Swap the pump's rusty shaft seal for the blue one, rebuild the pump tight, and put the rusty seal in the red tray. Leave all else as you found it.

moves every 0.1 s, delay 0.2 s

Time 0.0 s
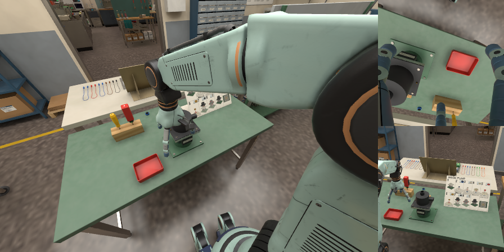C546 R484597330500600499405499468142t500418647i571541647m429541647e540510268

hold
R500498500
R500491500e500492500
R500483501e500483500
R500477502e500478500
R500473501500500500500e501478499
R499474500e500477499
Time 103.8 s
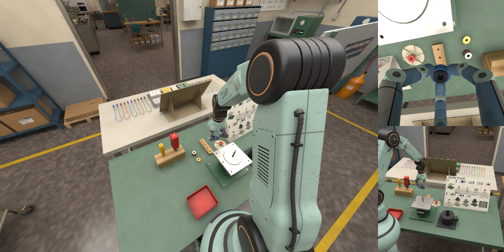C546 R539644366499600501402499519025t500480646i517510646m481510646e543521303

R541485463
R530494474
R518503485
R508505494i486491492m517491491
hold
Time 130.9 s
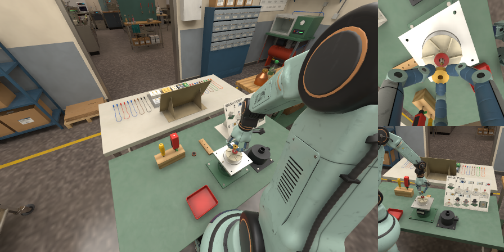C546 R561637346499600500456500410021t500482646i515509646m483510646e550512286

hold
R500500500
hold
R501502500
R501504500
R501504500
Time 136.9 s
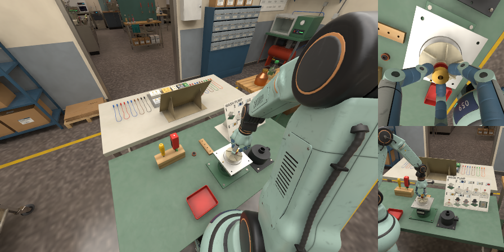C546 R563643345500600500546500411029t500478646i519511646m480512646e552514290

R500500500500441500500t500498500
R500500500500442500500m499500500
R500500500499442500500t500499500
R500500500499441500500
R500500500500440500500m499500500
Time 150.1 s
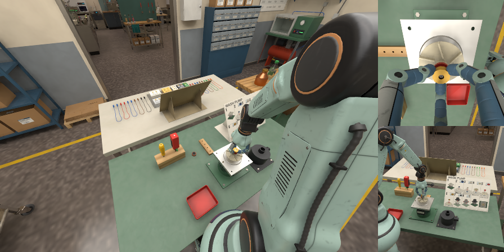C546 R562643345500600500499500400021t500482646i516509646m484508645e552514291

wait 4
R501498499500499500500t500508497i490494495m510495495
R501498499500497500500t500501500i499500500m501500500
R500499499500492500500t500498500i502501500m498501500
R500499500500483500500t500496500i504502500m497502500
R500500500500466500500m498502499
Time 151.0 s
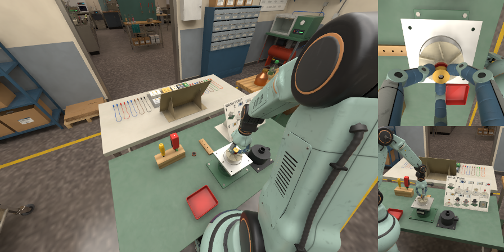C546 R562643345500600500503500400023t500480647i517510646m482509646e552514290

R500500500500450500500
R500500500500443500500t500498500i502501500m499502500
R500500500500441500500t500498500i502501500m498502501
R500500500500442500500t500498500
R500500500500441500500m498501501
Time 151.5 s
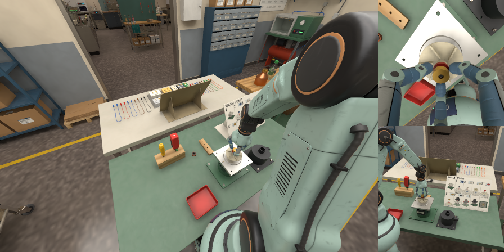C546 R562643345500600500574500432031t500476646i520512646m480511645e552514290

R500500500499441500500t500499500
R500500500499442500500
R500500500500441500500
R500500500500441500500
R500500500500441500500
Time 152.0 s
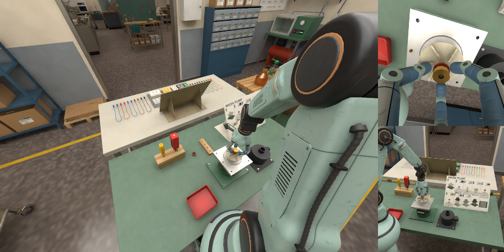C546 R562643345500600500594500535035t500474646i522513646m478513647e552514290

R500500500500441500500
R500500500500441500500
R500500500499441500500
R500500500499441499500
R500500500500441500500
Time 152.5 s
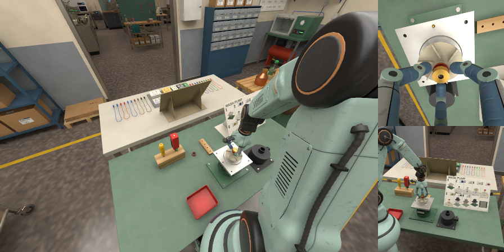C546 R562643345500600500511500599035t500474646i522513646m478513647e552514290

R500500500500441500500
R500500500500441500500
R500500500500441500500
R500500500499441500500
R500500500499441499500
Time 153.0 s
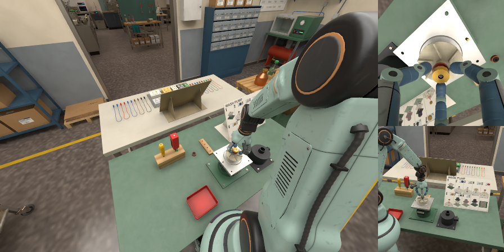C546 R562643345500600500416500554035t500474646i522513646m478513647e552514290

R500500500500441499500
R500500500500441500500
R500500500500441500500
R500500500500442500500
R500500500500445500500
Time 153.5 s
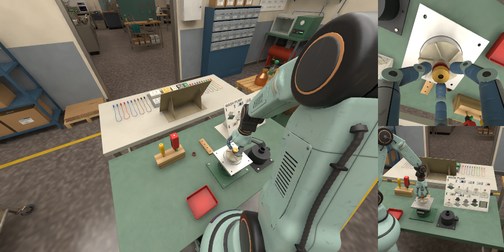C546 R562643345500600500414500449035t500474646i522513646m478513647e552514290

R500500500500465500500
R500500500500488500500
hold
hold
hold
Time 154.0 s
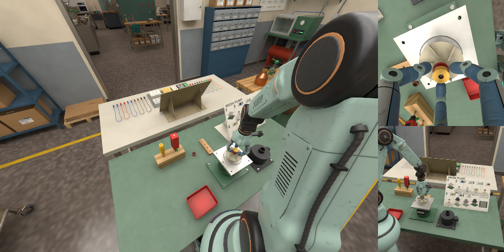C546 R562643345500600500461500408035t500474646i522513646m478513647e552514290

hold
hold
R500501500
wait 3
Rt500504500i497498500m504498500
R500500500500501500500
R500500500500502500500t500504500m504498500
R500500500500504500500t500504500i497498500m504497500
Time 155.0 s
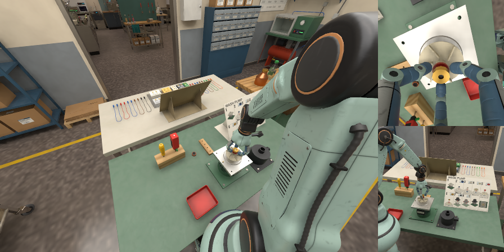C546 R562643345500600500461500408031t500476646i521512646m479512647e552514290

R500500500500510500500t500504500i497498500
R500500500500518500500i497498500m503498500
R500500500500533500500t500503498i496498498m505497497
R500500500500547500500t500510495i488494493m513491492
R500500500500553500500t500516492i481490489m520487487
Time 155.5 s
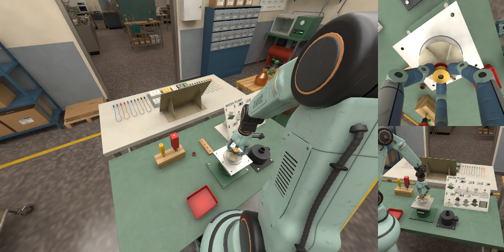C546 R562643345500600500442500419024t500480647i518510647m483511647e552514290

R501500500500555500500t500516492i480490489m520486487
R501499500500555500500i481490489
R500499500500555500500
R500499500501555500500m519486488
R500499500501554500500
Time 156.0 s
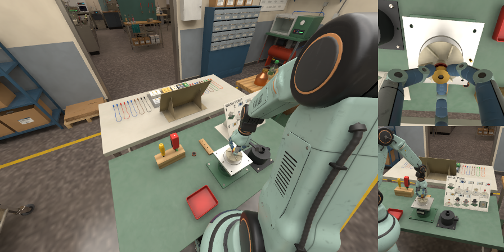C546 R562644345500600500400500504021t500482646i516510645m485510646e552515291

R500499499500554500500
R500499499500555500500
R500499500500555500500
R500499500500555501500
R500499499501554501500
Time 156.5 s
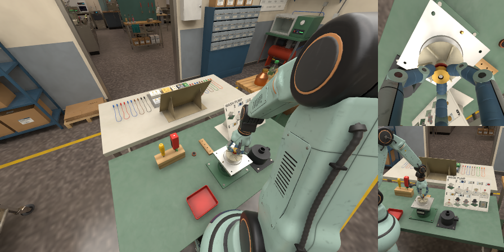C546 R562644345500600500452500588021t500482646i516509645m485510646e552514290

R500499499501555500500i483489490m518485488
R500499500500555500500
R500499500500554500500
R500499499500554500500
R500499499501554500500
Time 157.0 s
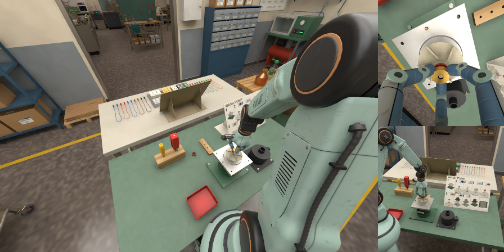C546 R562644345500600500550500587021t500481646i516509645m485510646e552515291

R500499500501554500500
R499499500500555500500
R499499500500555500500
R500499500501554500500
R500498500501554500500
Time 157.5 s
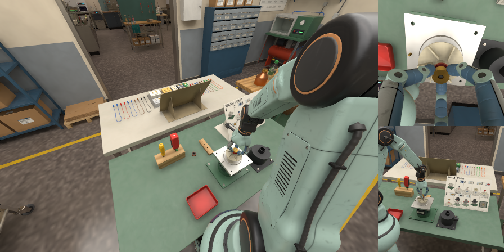C546 R562644345500600500600500503021t500482646i516509645m485510646e552515291

R500498500500555500500
R500499500500555500500
R500499500500554500500
R500498500501554500500m518484488
R500498500500551500500
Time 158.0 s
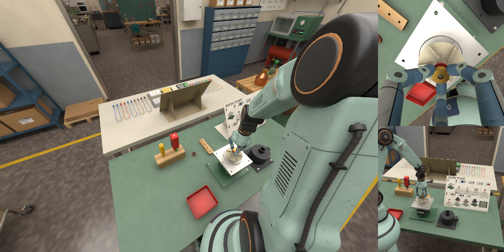C546 R562644345500600500555500417021t500481646i516509645m485509646e552515291

R500499500500533500500
hold
hold
hold
hold
